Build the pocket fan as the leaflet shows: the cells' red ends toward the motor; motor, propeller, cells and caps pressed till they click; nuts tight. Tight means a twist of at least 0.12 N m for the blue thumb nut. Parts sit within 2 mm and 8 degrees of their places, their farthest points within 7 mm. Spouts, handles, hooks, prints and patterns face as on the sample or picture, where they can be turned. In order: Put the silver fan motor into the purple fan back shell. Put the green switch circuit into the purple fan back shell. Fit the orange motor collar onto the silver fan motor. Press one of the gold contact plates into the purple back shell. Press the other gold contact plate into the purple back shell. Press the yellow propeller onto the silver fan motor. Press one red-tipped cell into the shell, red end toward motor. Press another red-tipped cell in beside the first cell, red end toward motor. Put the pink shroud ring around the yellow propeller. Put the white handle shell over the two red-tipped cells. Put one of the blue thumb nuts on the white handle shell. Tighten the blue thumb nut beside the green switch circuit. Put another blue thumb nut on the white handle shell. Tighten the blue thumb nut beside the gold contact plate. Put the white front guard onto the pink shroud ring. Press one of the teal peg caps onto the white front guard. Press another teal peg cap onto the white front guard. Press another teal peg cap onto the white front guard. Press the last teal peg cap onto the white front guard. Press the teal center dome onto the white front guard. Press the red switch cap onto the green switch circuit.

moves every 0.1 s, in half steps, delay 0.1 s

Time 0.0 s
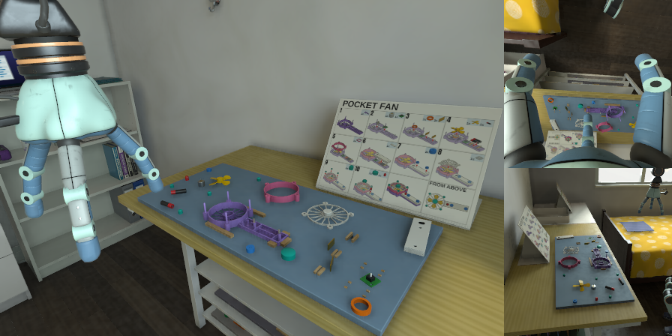C522 R452543327500600500464500593142t500418647i571541647m429541647e390432291

hold
B503501502
B510504508
B520508517
B531512526
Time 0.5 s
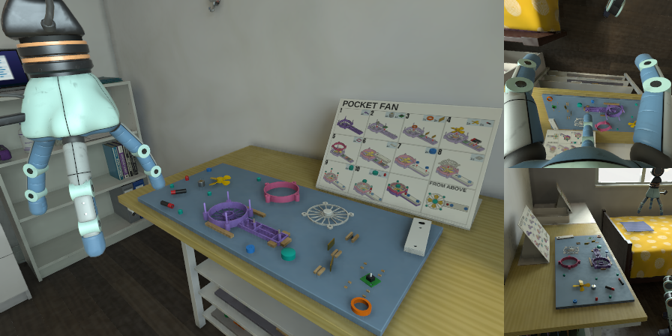C522 R452543328500600500463500593142t500418647i571541647m429541647e391432292

B540515533
B547518538
B554521544
B558524548
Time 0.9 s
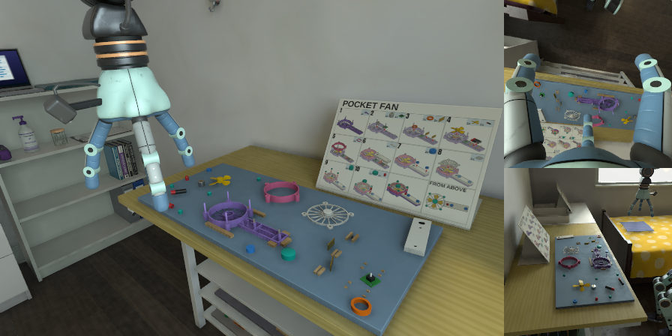C522 R462543351500600500453500588142t500418647i571541647m429541647e403432306

B560525550
B562526551
B560525550
B558524548
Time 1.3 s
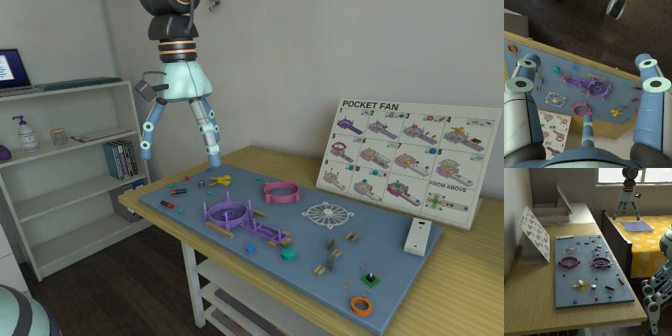C522 R471543384500600499440500580142t500418647i571541647m429541647e420432330

B554522545
B548519540
B541516535
B533513528
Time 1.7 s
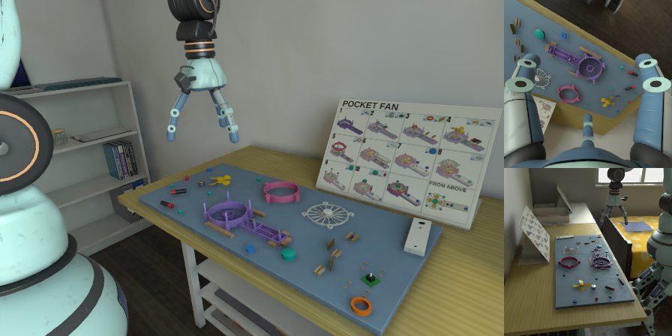C522 R475543413500600499430501571142t500418647i571541647m429541647e431432353

B524509520
B514505511
hold
hold
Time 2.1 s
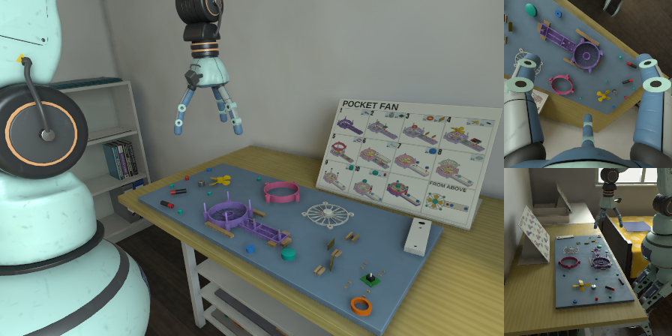C522 R475543425500600499426501567142t500418647i571541647m429541647e435432365

hold
hold
hold
hold
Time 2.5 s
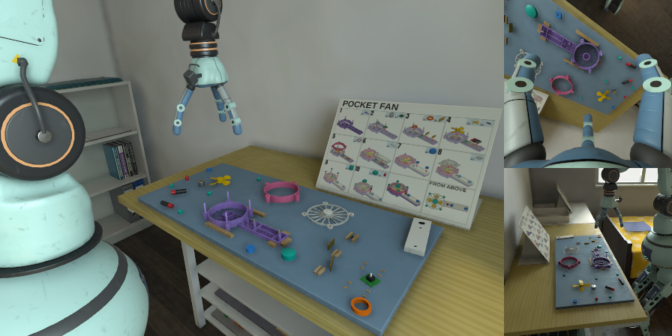C522 R475543424500600500426500567142t500418647i571541647m429541647e435432365

hold
hold
R500508500
R499520498e500520500
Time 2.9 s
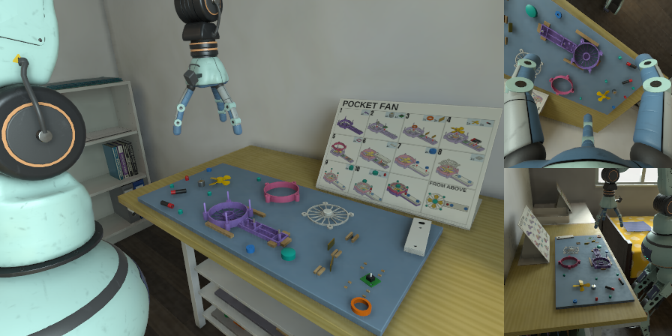C522 R475543424500600500426500567142t500418647i571541647m429541647e435432365

R499534498e498538497
R496544497e499548498
R499544498500500500500e501544502
R501544502e501544502
